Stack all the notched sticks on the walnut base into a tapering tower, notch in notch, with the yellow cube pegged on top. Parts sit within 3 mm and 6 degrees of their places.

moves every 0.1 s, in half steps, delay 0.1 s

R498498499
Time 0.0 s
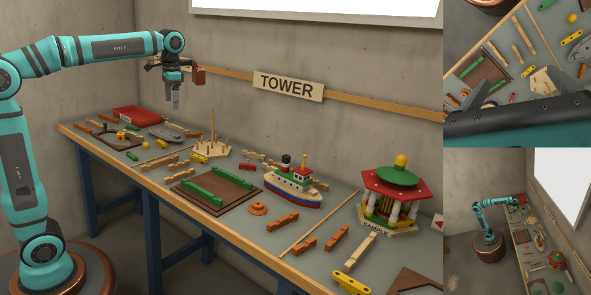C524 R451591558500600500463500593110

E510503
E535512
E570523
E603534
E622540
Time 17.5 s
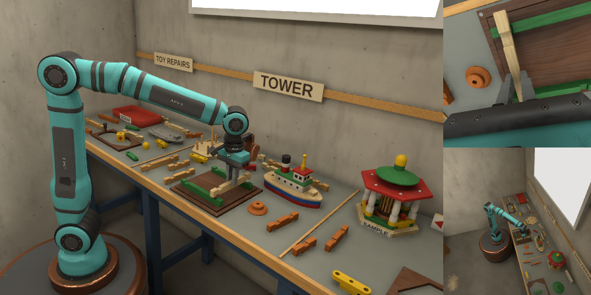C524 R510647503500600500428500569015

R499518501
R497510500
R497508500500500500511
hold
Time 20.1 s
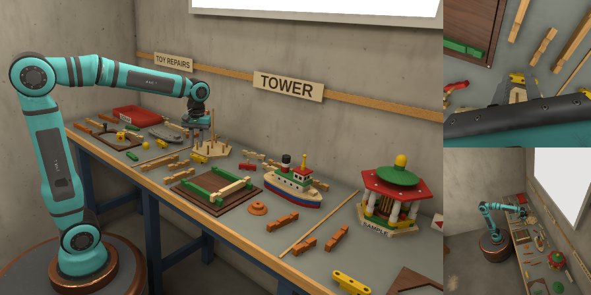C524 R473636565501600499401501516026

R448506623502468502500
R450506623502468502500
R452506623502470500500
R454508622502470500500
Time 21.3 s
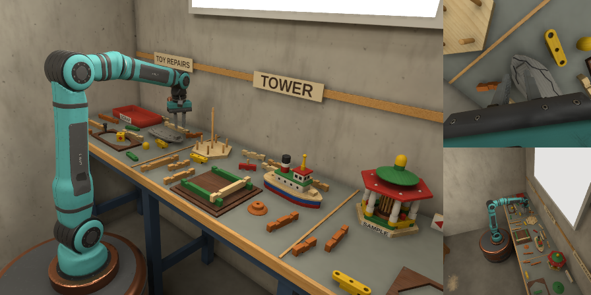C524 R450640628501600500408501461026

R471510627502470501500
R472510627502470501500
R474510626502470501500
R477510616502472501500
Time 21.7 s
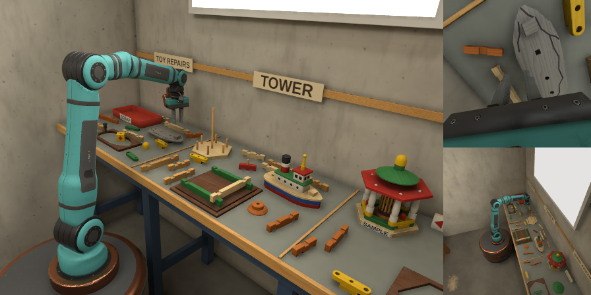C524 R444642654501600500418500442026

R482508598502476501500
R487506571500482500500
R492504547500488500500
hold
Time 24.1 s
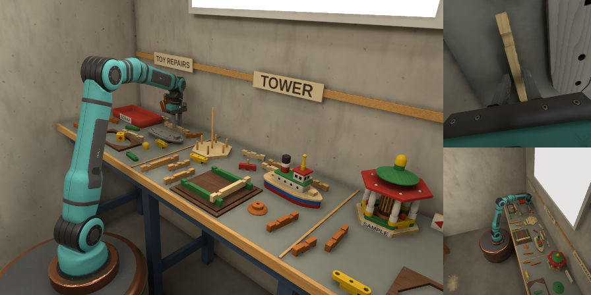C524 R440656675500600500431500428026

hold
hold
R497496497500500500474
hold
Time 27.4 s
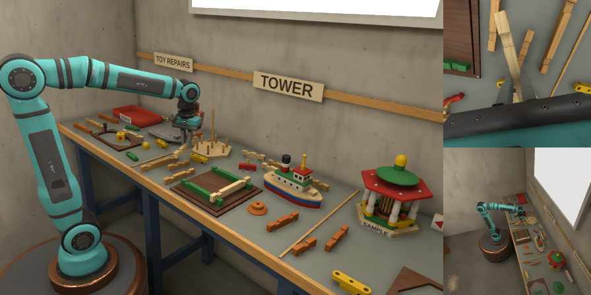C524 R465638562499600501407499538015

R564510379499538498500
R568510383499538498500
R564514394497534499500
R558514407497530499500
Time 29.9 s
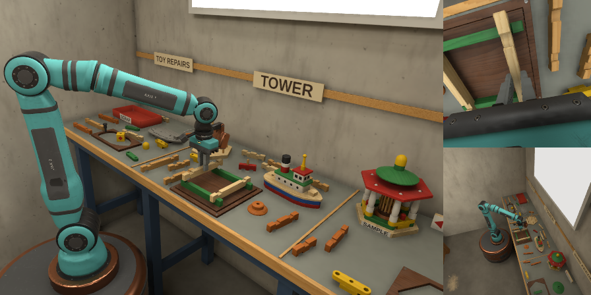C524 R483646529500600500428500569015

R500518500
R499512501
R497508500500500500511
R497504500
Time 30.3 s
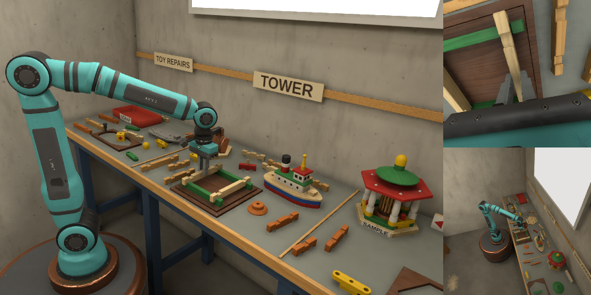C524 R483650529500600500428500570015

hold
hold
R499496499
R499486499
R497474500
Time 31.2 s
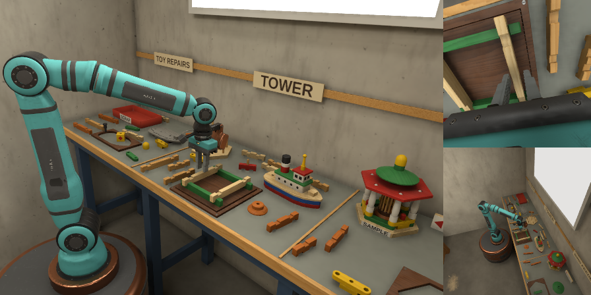C524 R482645530500600500428500569026

R410482565500502500500
R400494575
R394502578
R392508581500502500500
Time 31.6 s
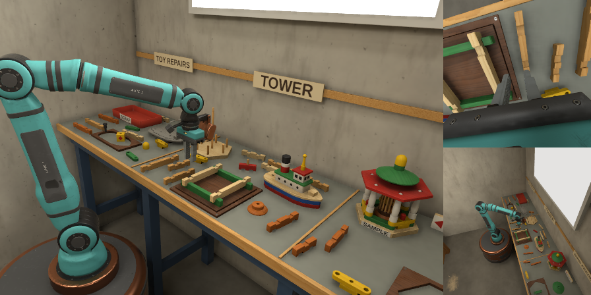C524 R468641541500600500429500570026

R390510580
R393514580501502501500
R402514572501502501500
R415514562
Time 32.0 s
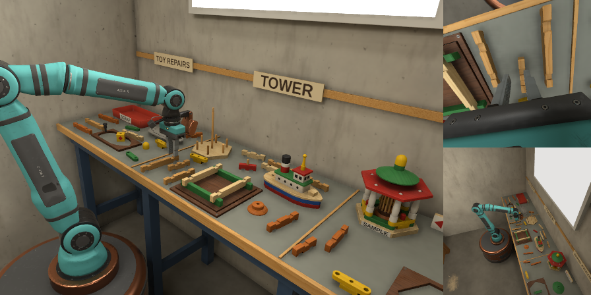C524 R451642553501600499429501571026

R436510547503502500500
R458508531
R479504516
hold
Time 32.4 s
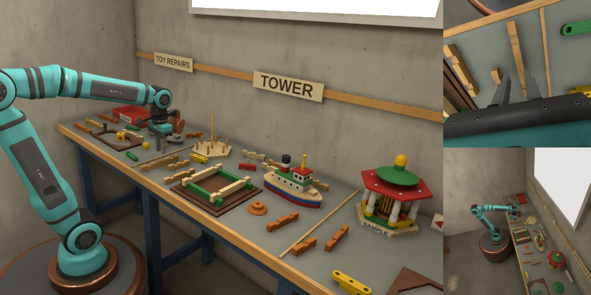C524 R437645564501600500430501571026

hold
hold
R499512499500502500500
R499528499499502501500
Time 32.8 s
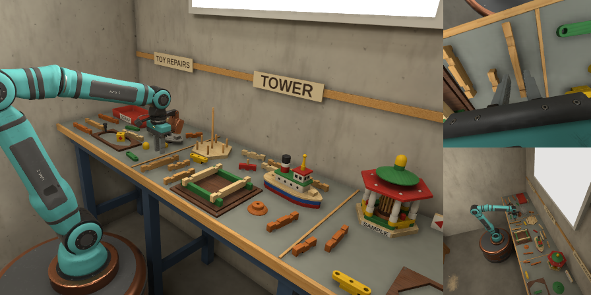C524 R436645565500600500430500571026

R499542499
R499546499
R499542499
R499536499
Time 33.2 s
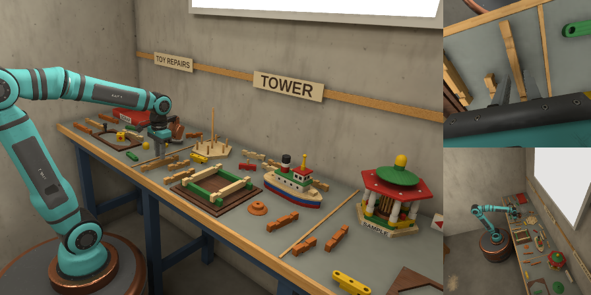C524 R436653565499600500431500572026

R499526499
R499518499
R497510500
hold
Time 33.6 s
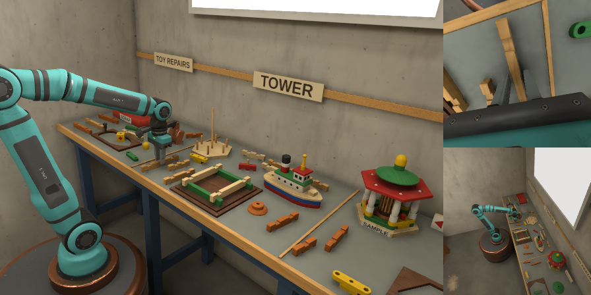C524 R436657565499600500431500572026

hold
R499498499500500500474
hold
hold
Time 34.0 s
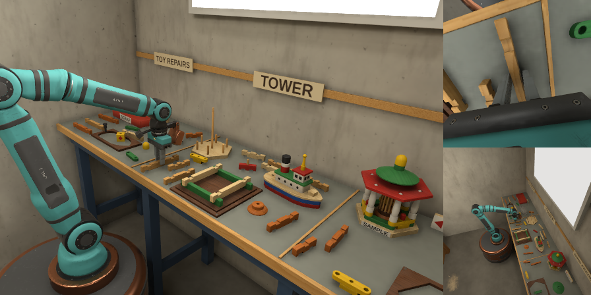C524 R436658565499600500431500572015

hold
R499496499
R499486499
R500474497501502499500
R504448493501506499500
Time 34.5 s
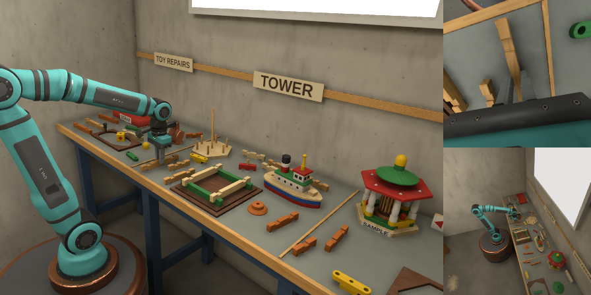C524 R436657565499600500431500572015

R510428487500510500500
R522416474500520500500
R531422460500528500500
R541438449500538500500
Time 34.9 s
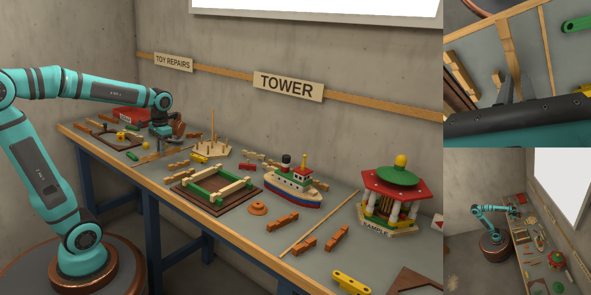C524 R438645562500600500437499578015

R545454441498542499500
R549470439497544501500
R548480438498544499500
R549488437498544499500
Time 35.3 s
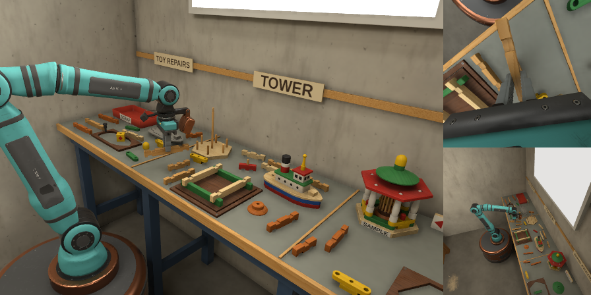C524 R445638553499600501455499590015

R548492438498544499500
R549496436498544499500
R550498437498546499500
R549500436498546498500
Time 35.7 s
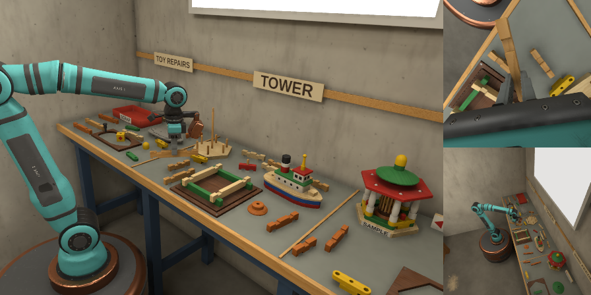C524 R455636541499600501485499599015

R550500437498546498500
R549502438498544498500
R548502439498544500500
R548504437498544500500
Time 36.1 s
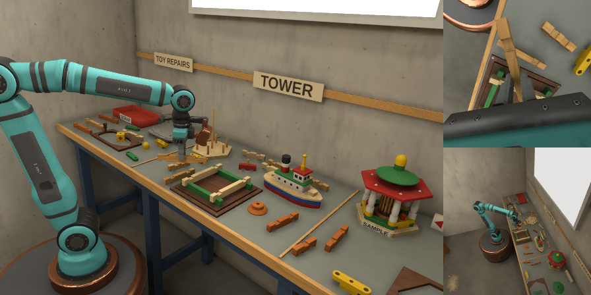C524 R463636531500600501509499600015

R549502437498544500500
R549504437498544499500
R550504438497546499500
R549504438499546498500
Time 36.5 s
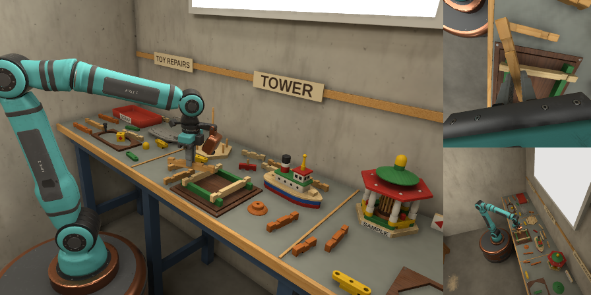C524 R473637519499600500539500592015

R547506440500544500500
R542506444500540500500
R538508451497534499500
R526506465497526500500
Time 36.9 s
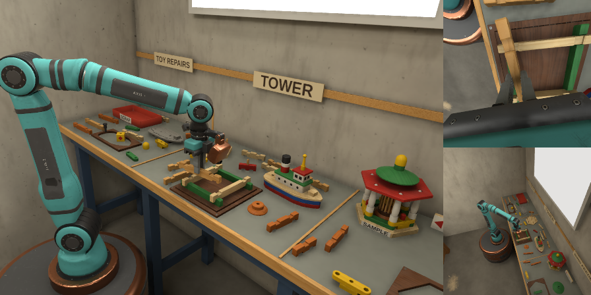C524 R481638510499600501560500580015

R518506477499516498500
R506504489500508500500
hold
hold
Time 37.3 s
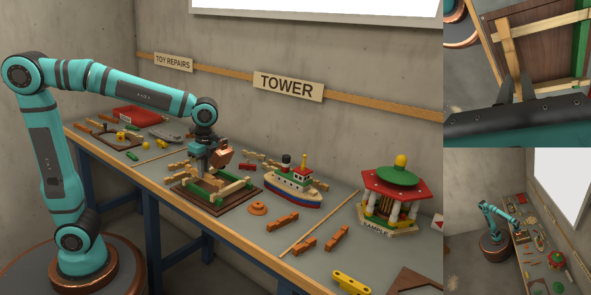C524 R485640504499600500570500572015

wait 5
R497496500
hold
hold
R499510501
R500522503500500497500
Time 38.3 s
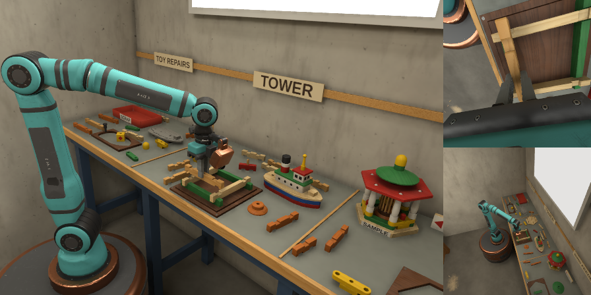C524 R485639504499600500570500572015

R500530503
R499528501
R499522499
R499518499
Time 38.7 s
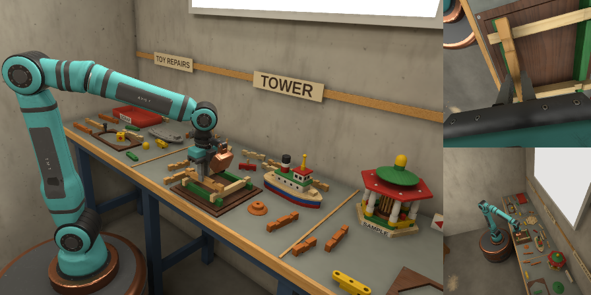C524 R485644505500600500570500572015

R499512499
R499508501500500500511
hold
hold
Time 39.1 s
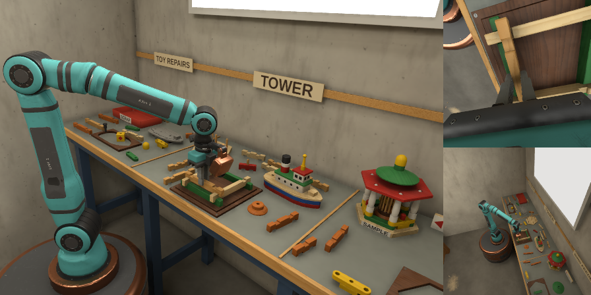C524 R485647505500600500570500572015

hold
hold
R497486500
R494472503
R487450513
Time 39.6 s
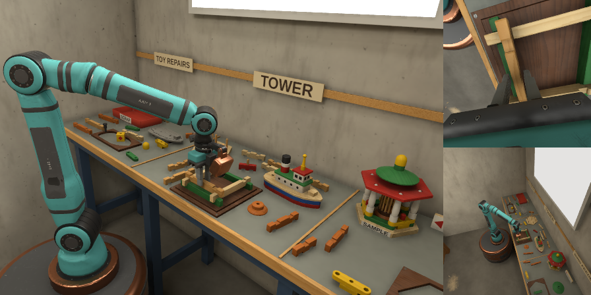C524 R485647505500600500570500572026

R476436527
R453434549
R434442570
R418456588
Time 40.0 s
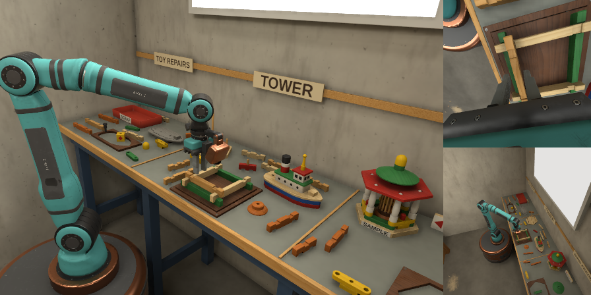C524 R482638509500600500570500572026

R412468596
R409478599
R408486600
R407490599
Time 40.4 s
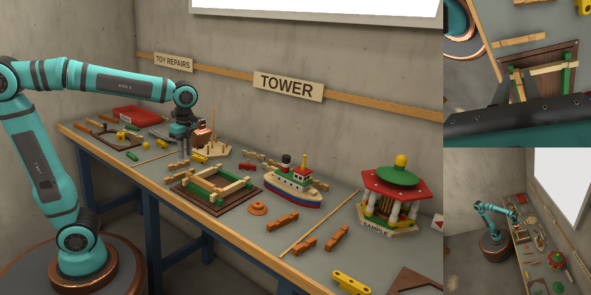C524 R465631527501600499570500572026

R407494599501498501500
R407496599
R408498600
R409498601
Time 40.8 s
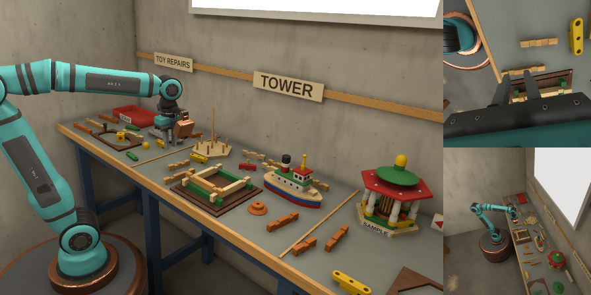C524 R449630545501600499569500572026

R409498601
R407500600
R406500601
R406502601503498500500
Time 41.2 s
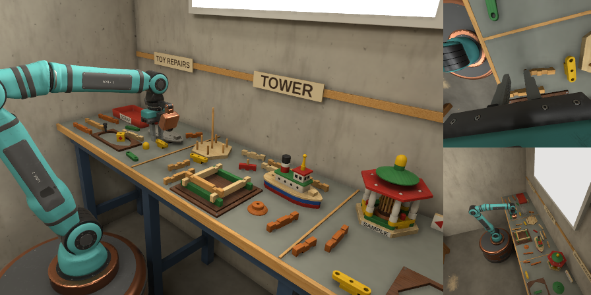C524 R435630560501600499569500572026

R407502603
R407502602
R406502602
R406504602
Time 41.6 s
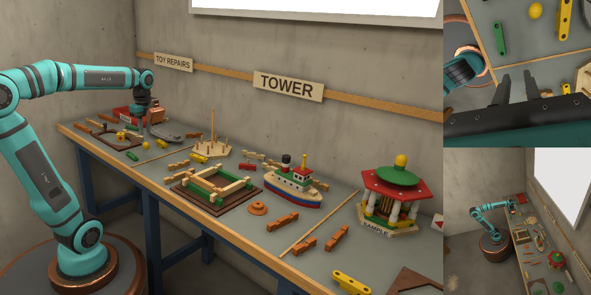C524 R418630578501600500569499573026

R406504602
R408504603
R408504603
R408504603
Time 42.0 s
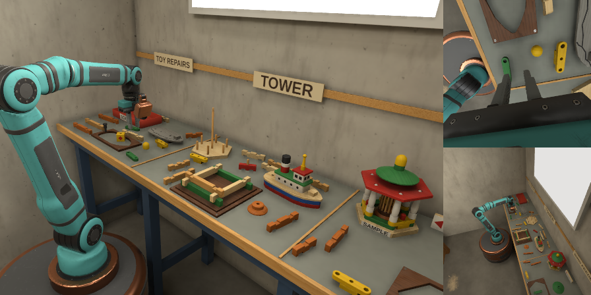C524 R400631598501600500568499573026

R408504600
R408504600501498501500
R408504600
R406506602
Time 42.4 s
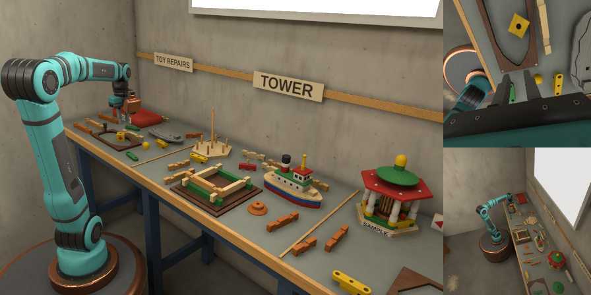C524 R384631616501600500568499573026

R407506603
R407506603
R408506601
R407508600
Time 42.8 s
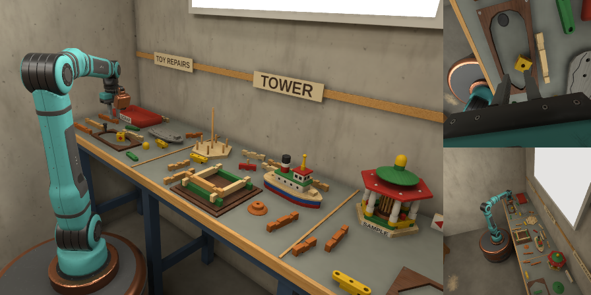C524 R368632634501600500568499573026

R407508600
R408510601500498500500
R408512601
R408514601
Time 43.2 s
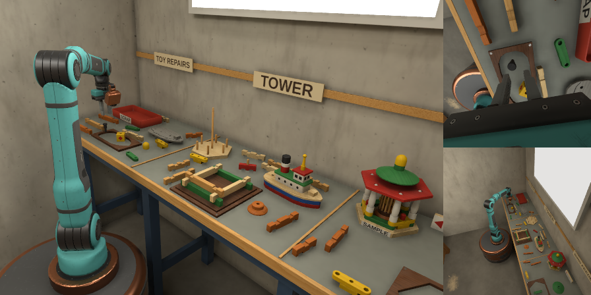C524 R354633650501600500568499574026

R409516599
R410520598
R412526594
R424534580
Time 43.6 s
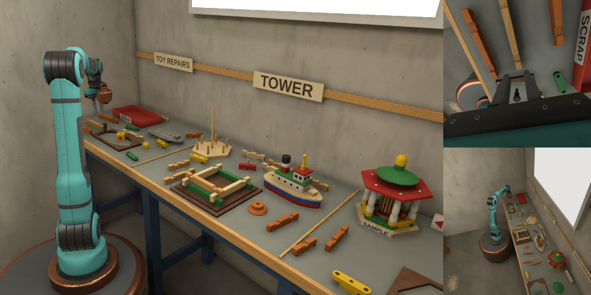C524 R338636668501600499567500574026

R440538562
R464538538
R481532517
R494520505
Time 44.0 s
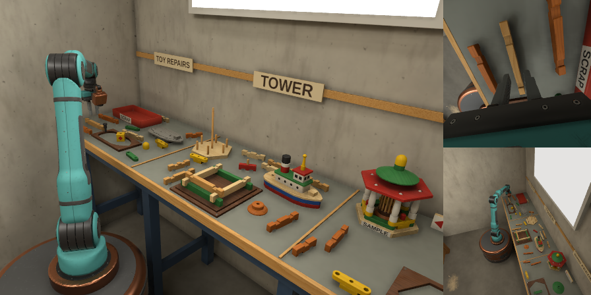C524 R326644681501600499567500574026

hold
hold
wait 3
R499496496
R500496494
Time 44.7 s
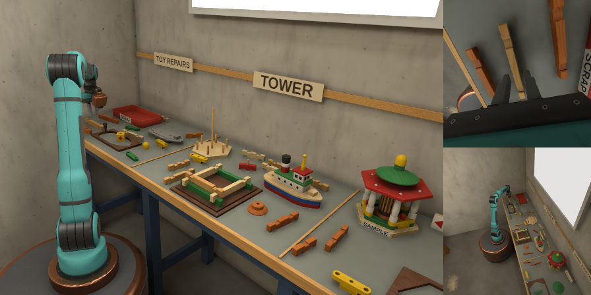C524 R326646681501600500567500574026

hold
hold
hold
R496510496501498501500
R493522493
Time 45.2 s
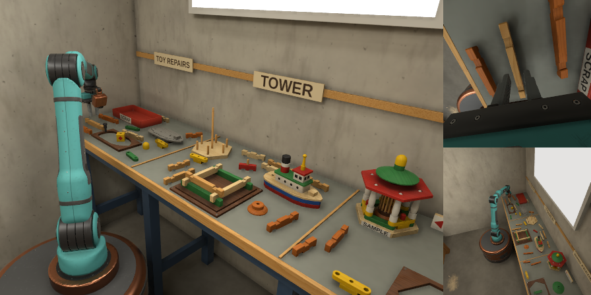C524 R326646681501600500567500574026

R493536493
R496540496
R497540497
R500536497
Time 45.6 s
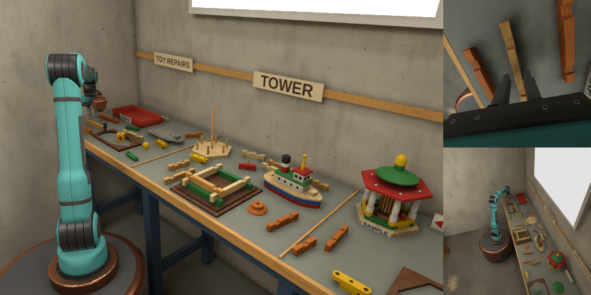C524 R325652680500600500567500575026

R500526497
R500518497
hold
hold
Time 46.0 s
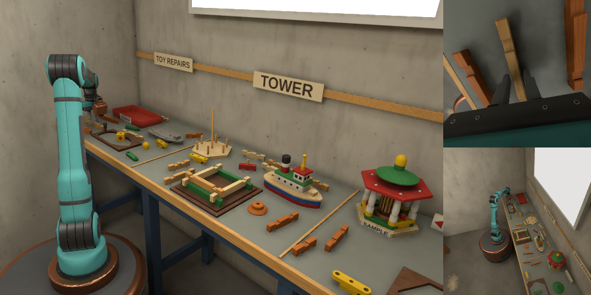C524 R325657680500600500567500575026

R499498499
R499498499500500500474
hold
hold
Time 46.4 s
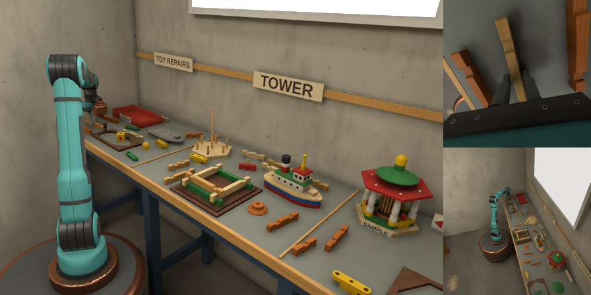C524 R325658680500600500567500575025

hold
R500490497
R502480496
R506458492
R514432485
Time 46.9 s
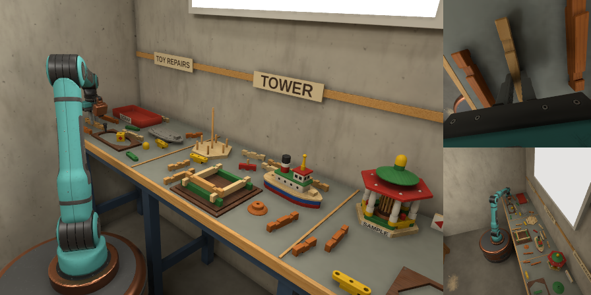C524 R325657680500600500567500575015

R530412473
R548400457
R567408443
R580422431
